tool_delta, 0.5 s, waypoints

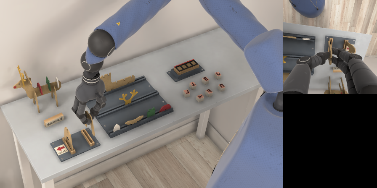R -127 1297 1187, -6 100 -5, -81 -8 -58, 0, tips 0 -10 175, 15 10 178, -15 10 178. Camera 1416, 4 70 71, 100 -5 0

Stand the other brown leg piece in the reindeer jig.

R501511522499499507500t500524486i500480491m500480491
